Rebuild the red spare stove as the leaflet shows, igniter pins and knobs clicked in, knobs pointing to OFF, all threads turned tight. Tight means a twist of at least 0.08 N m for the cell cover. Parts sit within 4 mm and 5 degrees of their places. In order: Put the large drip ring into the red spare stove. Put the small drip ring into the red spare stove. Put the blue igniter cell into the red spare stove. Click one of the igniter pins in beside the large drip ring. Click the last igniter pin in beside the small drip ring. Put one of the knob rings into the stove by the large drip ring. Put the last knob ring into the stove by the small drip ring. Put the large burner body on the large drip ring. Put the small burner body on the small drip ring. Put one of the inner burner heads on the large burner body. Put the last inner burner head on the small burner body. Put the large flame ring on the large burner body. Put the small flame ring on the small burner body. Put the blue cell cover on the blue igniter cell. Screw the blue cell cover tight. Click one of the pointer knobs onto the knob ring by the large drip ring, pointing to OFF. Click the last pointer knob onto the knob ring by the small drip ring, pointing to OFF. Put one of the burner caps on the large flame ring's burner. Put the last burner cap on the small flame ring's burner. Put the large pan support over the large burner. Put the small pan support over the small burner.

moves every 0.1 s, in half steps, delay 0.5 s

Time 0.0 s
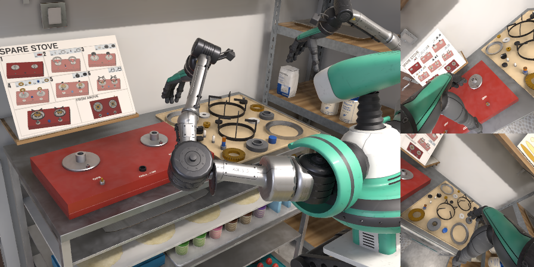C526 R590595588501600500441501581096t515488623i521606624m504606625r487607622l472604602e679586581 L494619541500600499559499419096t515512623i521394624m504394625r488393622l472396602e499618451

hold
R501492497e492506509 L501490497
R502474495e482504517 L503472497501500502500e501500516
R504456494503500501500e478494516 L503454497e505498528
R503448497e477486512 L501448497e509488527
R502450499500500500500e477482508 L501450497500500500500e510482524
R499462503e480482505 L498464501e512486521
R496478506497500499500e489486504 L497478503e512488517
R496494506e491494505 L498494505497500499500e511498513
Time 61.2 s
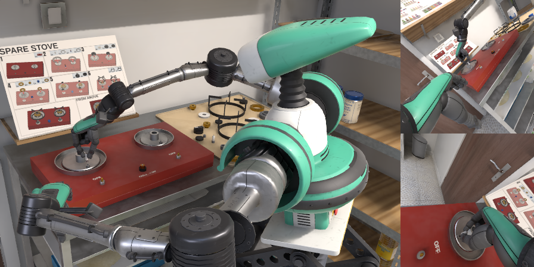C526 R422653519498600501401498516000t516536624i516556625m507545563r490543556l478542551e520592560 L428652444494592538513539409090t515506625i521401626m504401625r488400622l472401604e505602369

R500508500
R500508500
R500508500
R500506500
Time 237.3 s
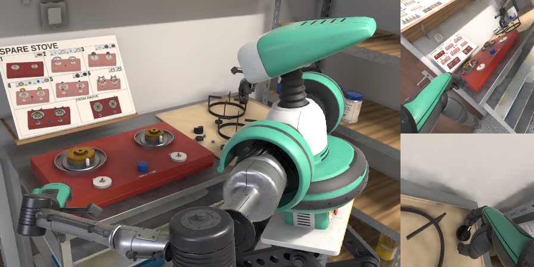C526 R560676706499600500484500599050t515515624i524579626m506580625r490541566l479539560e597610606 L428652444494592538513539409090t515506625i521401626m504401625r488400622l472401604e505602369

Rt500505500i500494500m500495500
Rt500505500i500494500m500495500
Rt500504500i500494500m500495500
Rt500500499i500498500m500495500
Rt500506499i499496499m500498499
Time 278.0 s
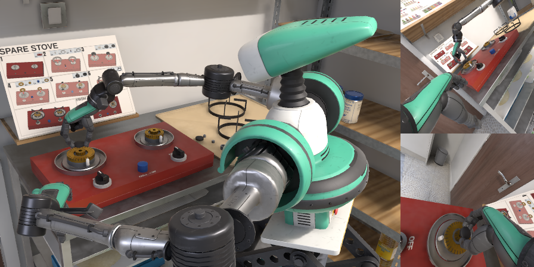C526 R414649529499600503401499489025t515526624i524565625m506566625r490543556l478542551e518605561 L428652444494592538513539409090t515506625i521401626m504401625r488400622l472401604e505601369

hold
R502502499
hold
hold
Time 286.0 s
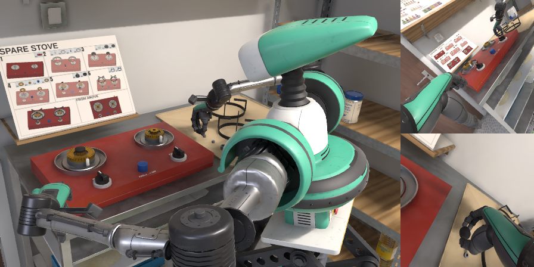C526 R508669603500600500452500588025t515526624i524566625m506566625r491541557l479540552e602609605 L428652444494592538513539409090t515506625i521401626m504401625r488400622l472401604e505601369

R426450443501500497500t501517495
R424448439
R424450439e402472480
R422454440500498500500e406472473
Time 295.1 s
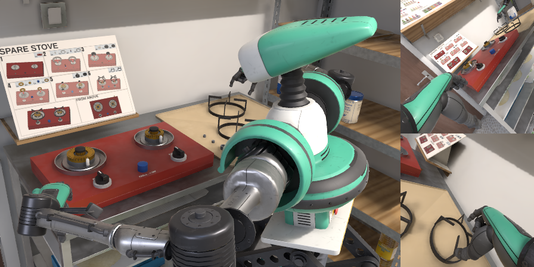C526 R552652674471596506407470520049t515503625i515590626m506543574r490540566l478539560e626614595 L428652444494592538513539409090t515506625i521401626m504401625r488400622l472401604e505601369

R503514501
R503530501
R501538502
R500540500
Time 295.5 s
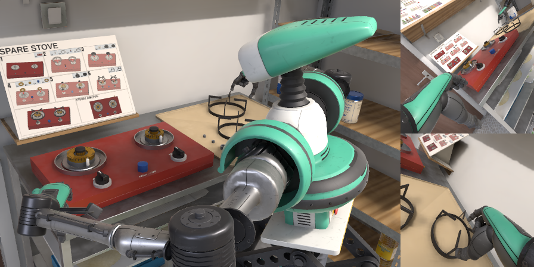C526 R553656675471596506406470518049t515503625i515590626m506543574r490540566l478539560e625614596 L428652444494592538513539409090t515506625i521401626m504401625r488400622l472401604e505601369

R500534500
R500524500
R502514499
hold
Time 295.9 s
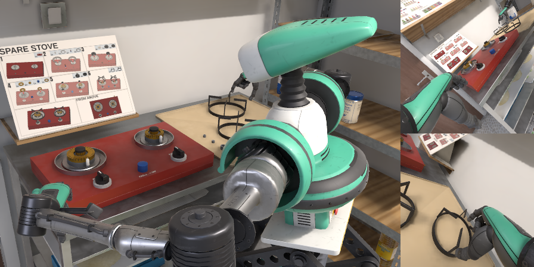C526 R553659675471596506406471518049t515503625i515590626m506543574r490540566l478539560e625614596 L428652444494592538513539409090t515506625i521401626m504401625r488400622l472401604e505601369

R500500500
Rt500502500i500499500
Rt500504500i500496500
Rt500504500
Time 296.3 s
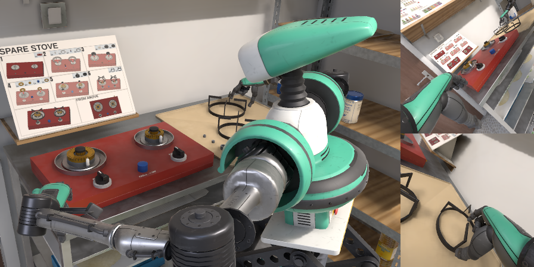C526 R553666676471596506406471518049t515503625i515590626m506543574r490540566l478539560e624614597 L428652444494592538513539409090t515506625i521401626m504401625r488400622l472401604e505601369

Rt500504500i500496500
Rt500504500i500496500
Rt500504500i500496500
Rt500503500i500501500
Rt500503500
Rt500502500i500497500
Rt501509499i501488499m500500498r500500498l501500498
Rt501516498i501481498m500500497r500500497l501500497
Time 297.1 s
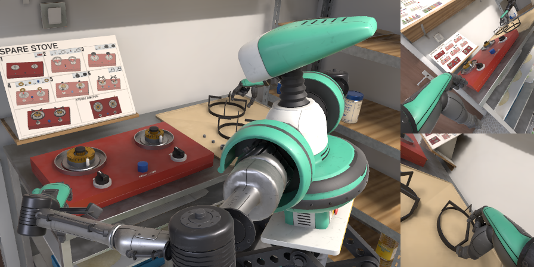C526 R553667676471596506406470518040t515509624i515585626m506543574r490540566l478539560e623614597 L428652444494592538513539409090t515506625i521401626m504401625r488400622l472401604e505601369

Rt501518498i501481498m500500497r500500497
R502496499t501520498i501480498m500500497r500500497l501500497
R502484499m500500497r500500497e503508497
R500472500m500500497r500500497l501500498
R497462499t502521497m500500497r500500497l500500498
R501462497499500503500
R501474497i502482498m500500497r500501497l500500498
hold
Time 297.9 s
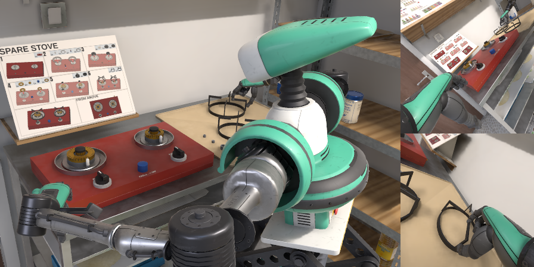C526 R553667676472596506406471518036t515512624i515583625m506543571r490540563l479539557e623614597 L428652444494592538513539409090t515506625i521401626m504401625r488400622l472401604e505601369

Rt501521497m500500497l500501498
hold
R500496500m500501498r499501499l500501499
R499492498
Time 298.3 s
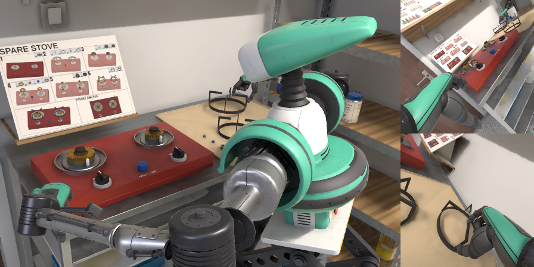C526 R553661676471596505406471518036t515512625i515582625m506544567r490540559l479539554e624615596 L428652444494592538513539409090t515506625i521401626m504401625r488400622l472401604e505601369

R499486496
R497480491m500501500r500502499l500501500
R492472482501498502500
R486466471
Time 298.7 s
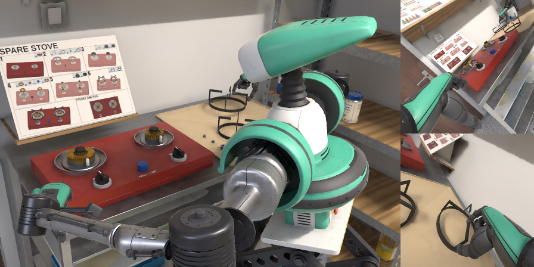C526 R553660676471596505406471519036t515512625i515582625m506544564r491541557l479540552e624614596 L428652444494592538513539409090t515506625i521401626m504401625r488400622l472401604e505601369

R480462460
R474460448
R465460436501498502500
R460464425
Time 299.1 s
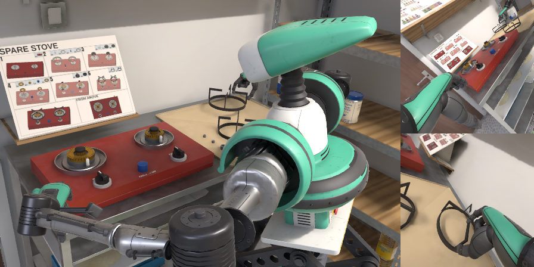C526 R553658675471596505406471519037t515512625i515582625m506545563r490542556l478541551e625615596 L428652444494592538513539409090t515506625i521401626m504401625r488400622l472401604e505601369

R456470416498496501500e523508480
R453474410e520506483
R450478409e518502483
R449482407501498502500e514500487
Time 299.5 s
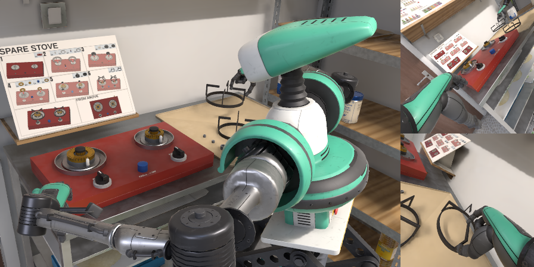C526 R548650666471596505406471518037t515512625i515582625m506545563r490543556l478541551e630615592 L428652444494592538513539409090t515506625i521401626m504401625r488400622l472401604e505601369

R449484407501496502500e508496493
R448486408e502494499
R446486409498498501500e497492503
R446486409e487492513
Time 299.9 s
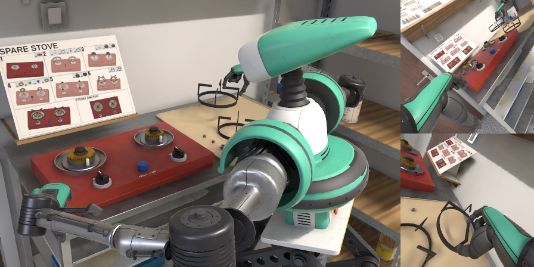C526 R539644649471596505406471516037t515512625i515582625m506545563r490543556l478541551e635616588 L428652444494592538513539409090t515506625i521401626m504401625r488400622l472401604e505601369

R444486411499498503500
R441484412499496503500
R441486412
R437484416501498502500
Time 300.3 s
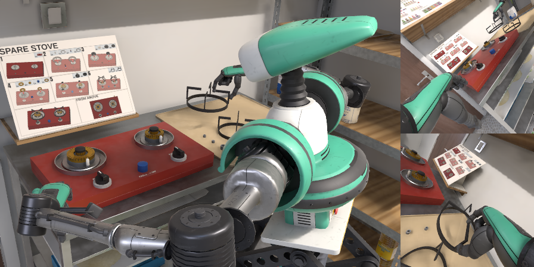C526 R527641628471596505405471515037t515512625i515582625m506545563r490543556l478541551e637615586 L428652444494592538513539409090t515506625i521401626m504401625r488400622l472401604e505601369

R436486416501498502500
R434484417
R432486419499498503500
R429484423499496503500
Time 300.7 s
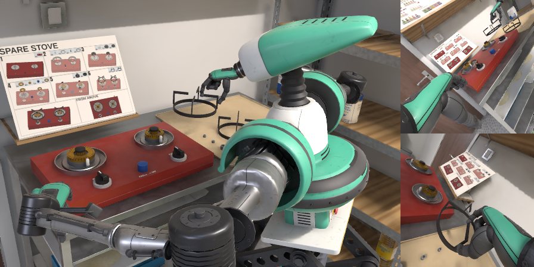C526 R515638609471596503405471513037t515512625i515582625m506545563r490543556l478541551e633613590 L428652444494592538513539409090t515506625i521401626m504401625r488400622l472401604e505601369

R427486423
R426484424
R424484426e389468516
R423484429
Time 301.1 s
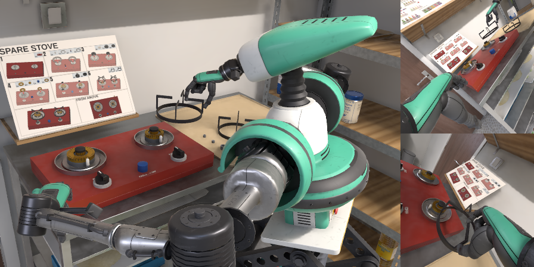C526 R501636590472596504405471512037t515512625i515582625m506545563r490543556l478541551e621608598 L428652444494592538513539409090t515506625i521401626m504401625r488400622l472401604e505601369

R424484431501498502500
R422486432
R420486432
R419488435e394480467
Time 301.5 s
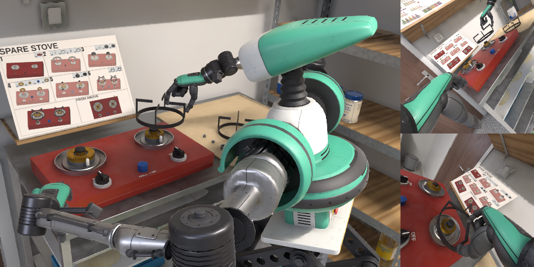C526 R485633574471596503405471511037t515512625i515582625m506545563r490543556l478541551e599604606 L428652444494592538513539409090t515506625i521401626m504401625r488400622l472401604e505601369

R419492435e402482461
R421498436e409486455
R422506440
R426516445
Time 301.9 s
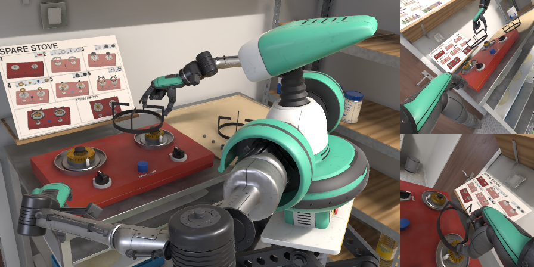C526 R467631558472596503405472510037t515512625i515582625m506545563r490543556l478541551e574598605 L428652444494592538513539409090t515506625i521401626m504401625r488400622l472401604e505601369

R435526450
R446532459
R455538467
R467538477e469514472
